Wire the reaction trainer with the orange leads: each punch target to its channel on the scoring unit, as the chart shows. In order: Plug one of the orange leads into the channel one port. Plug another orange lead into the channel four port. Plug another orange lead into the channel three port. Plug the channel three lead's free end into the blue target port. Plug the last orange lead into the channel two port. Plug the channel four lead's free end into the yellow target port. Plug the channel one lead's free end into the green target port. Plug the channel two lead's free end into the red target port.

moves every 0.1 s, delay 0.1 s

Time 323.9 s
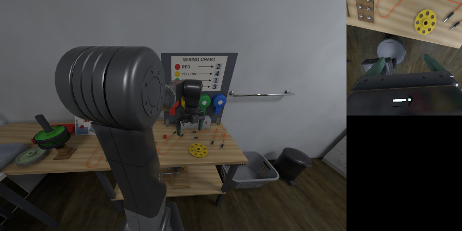C532 R522601367500600500594500535110e484515287

hold
B504497500
B515490500
B528481500
B537475499
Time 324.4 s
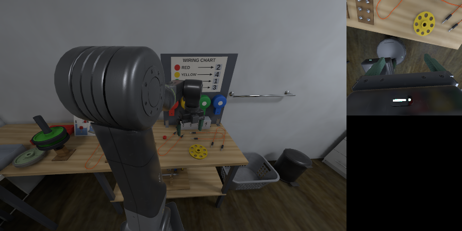C532 R522600367500600500594500535110e484515288

R501501503 B539474499
B535477500
B525484500
B511493500
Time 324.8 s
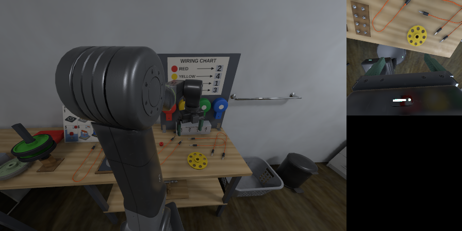C532 R522601367500600500594500535110e484515286

hold
hold
hold
hold
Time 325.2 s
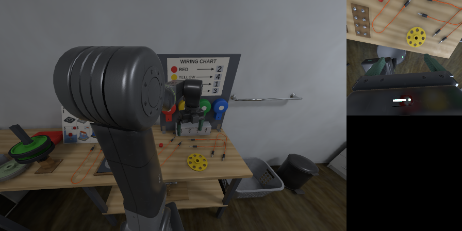C532 R522601367500600500594500535110e484515287

hold
hold
R495502510503506501460
R491504523506512501460
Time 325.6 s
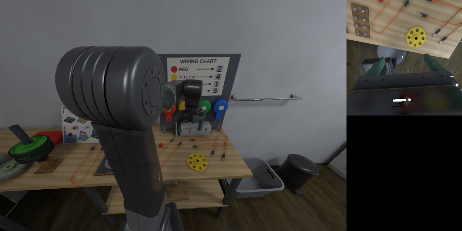C532 R521601369499600502595500531110e484515288

R486509537510519501460
R483516546513525502500
R483525549515528501460
R484533547516528499460
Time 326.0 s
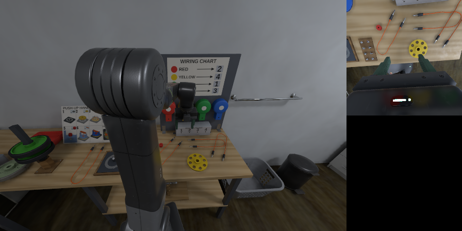C532 R515609387501598519600499496070e484516296

R487542540515526498462
R491549531513523497500
R494553524511521496500
R495554519510518496500
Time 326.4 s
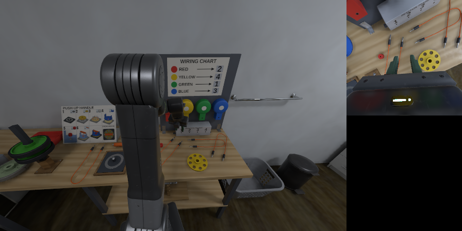C532 R511629402516593534592499460032e483519311

R496549515508515496500
R497542512507513496500
R498537512506510497500
R501533512504507498500
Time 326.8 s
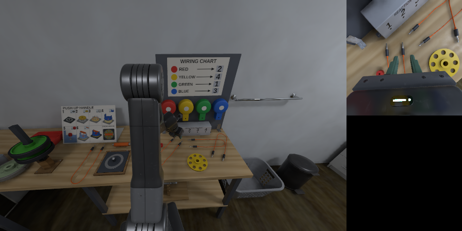C532 R510649409529588538581499442032e482527330

R505526511503504499500
R505516508
R504508504
hold
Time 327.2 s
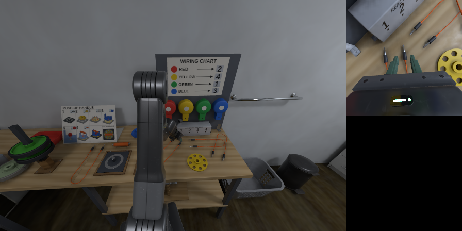C532 R511658413531587539579500439032e485532339

hold
hold
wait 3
R500498498
hold
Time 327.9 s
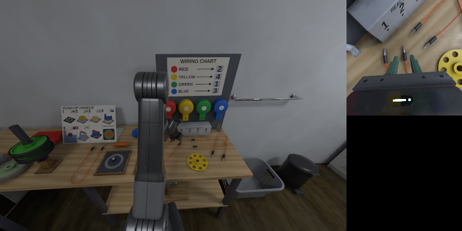C532 R511657413531587540579500439032e485532339

hold
hold
R501507501
R503516503
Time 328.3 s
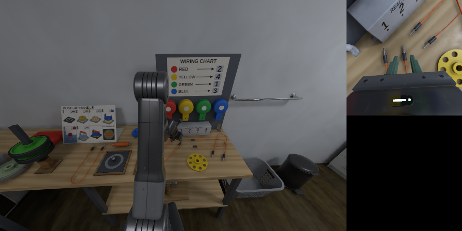C532 R512659413531587540579500439032e485533340

R504521504
R502521503
R501519500
R500515499
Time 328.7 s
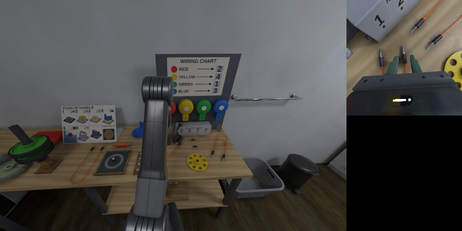C532 R513668414531587539579500439032e489538347

R500509499
R500505499
hold
hold
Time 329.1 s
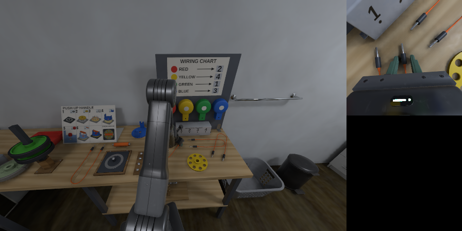C532 R513671414531587540579500439032e491540349

R499499499
R499499499500500500468
hold
hold
hold
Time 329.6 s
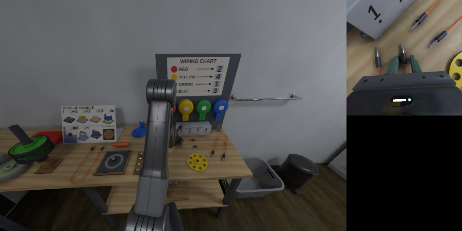C532 R513671414531587539579500439028e491540349

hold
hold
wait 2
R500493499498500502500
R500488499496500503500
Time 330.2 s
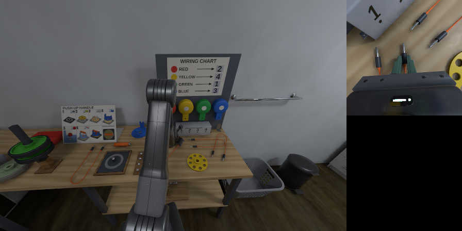C532 R513671414530587539579500439013e490540349

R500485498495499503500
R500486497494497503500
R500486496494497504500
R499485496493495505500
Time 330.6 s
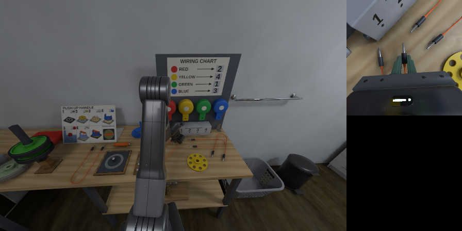C532 R513665414524591533581500442014e485536344

R500481496491491506500
R502480496489486506500
R506484496490477505500
R509490496495470503500
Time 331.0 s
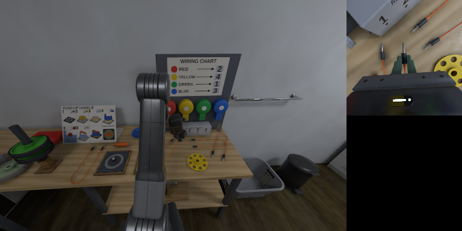C532 R514657413511597523590500457013e488533340

R511494499502469500500
R510498505509472498500
R506506515514480499500
R503513522515488500500
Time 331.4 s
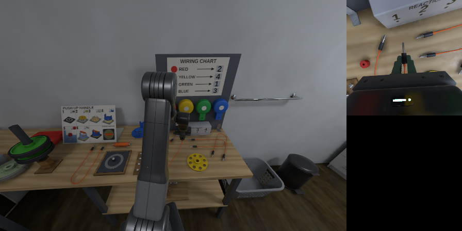C532 R518656415500595532600501499013e493533339

R501514523513495500500
R499511518510499500500
R499507511506500500500
R499504506504500500500
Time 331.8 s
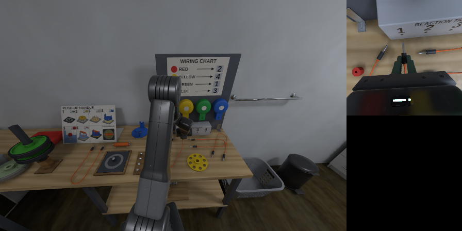C532 R519662424497588548600500506013e495537345

hold
hold
hold
hold
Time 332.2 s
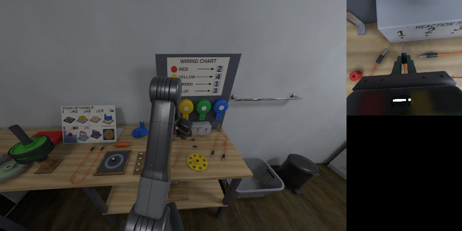C532 R518663425497587550600500506013e495538345

R499499502
R498500506
R498500508
R498499508
R499499508
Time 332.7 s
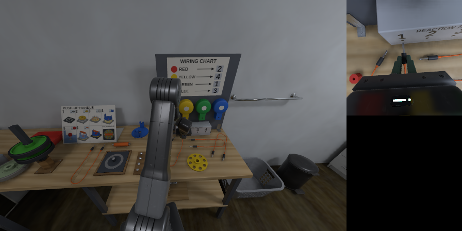C532 R518663428497587550600500506013e495539347

R499499508
R499499506
hold
hold
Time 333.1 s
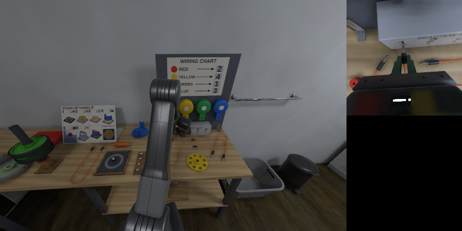C532 R518664431496587549600500506013e494540349

R499498505
R499498511
R499498515
R499499516
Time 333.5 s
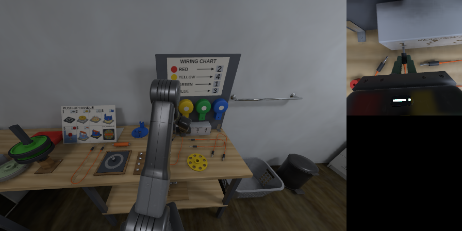C532 R518663434496587548600501506014e494541350

R499499517
R499500515
R499499510
hold
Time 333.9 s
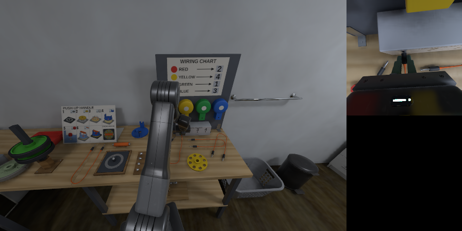C532 R517663437496588548600501506013e494543352

R500499502
R500499497
R500499496
hold
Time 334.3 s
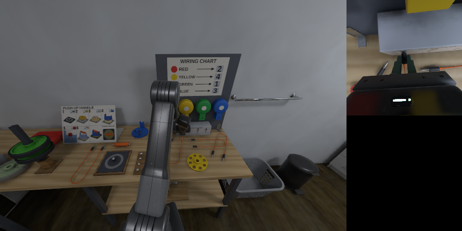C532 R517663436497587549600500506013e494542351

hold
R499499497500500500518
R499499498
R500499499
R500499500
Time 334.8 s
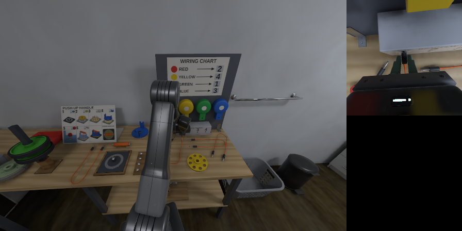C532 R517663436497587549600500506031e494542351

hold
hold
hold
R500489494
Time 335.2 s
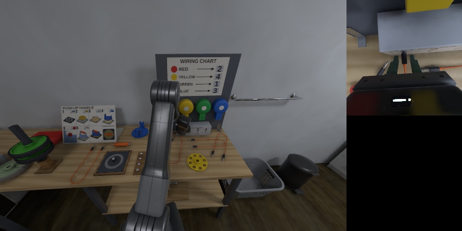C532 R517663436497587549600500506031e494542351

R502478488501498500500
R510470483500489499500
R518468483500479500500
R525475487500470500500
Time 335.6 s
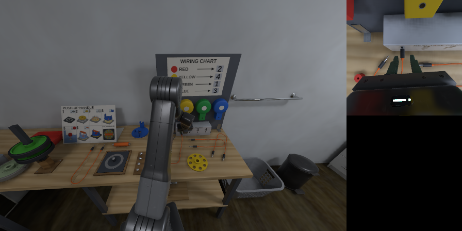C532 R522652430489587549597500523031e498536342

R530485492500464500500
R533494494500462501500
R534499494500461501500
R532505493500463500500
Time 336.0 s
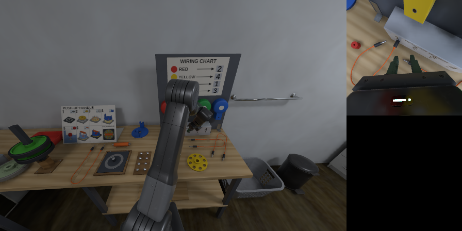C532 R536648428464587535570500572031e513542345

R529510493500466500500
R518514496500473500500
R507517498500482500500
R497514500500491500500
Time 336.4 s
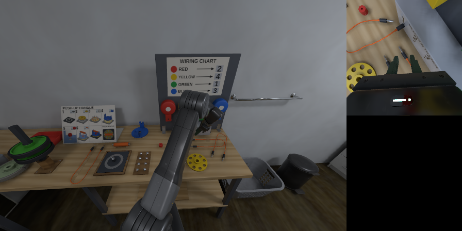C532 R545654426453587517535500594031e522554353

R494509501
R496504501
hold
hold
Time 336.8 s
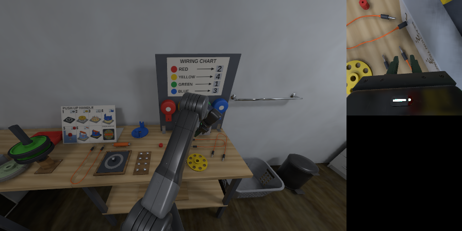C532 R543657427453587516532500595031e522556355

hold
R497506500502498503500
R495515501503496506500
R496520501502496506500
R496520501502497505500
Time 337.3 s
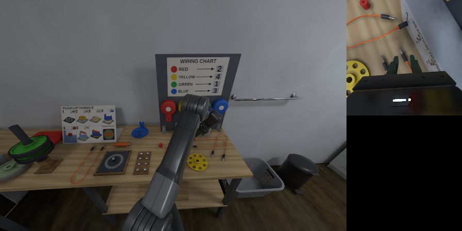C532 R542662427447583516529500596031e525561358

R498518500501498503500
R499514499
R499509498
R499505498
